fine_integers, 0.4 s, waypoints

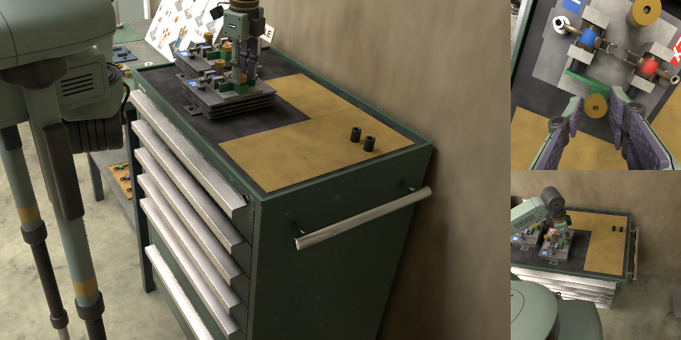R 585 -30 101, 0 0 -100, 97 26 0, 31. Base. Camera -111 -817 545, 57 60 -56, 74 -67 5
58545,-2962,10066,19151,24898,46,3122,0,0,0

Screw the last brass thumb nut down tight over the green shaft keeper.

58545,-2955,10076,22302,22113,47,1521,-7,2,0
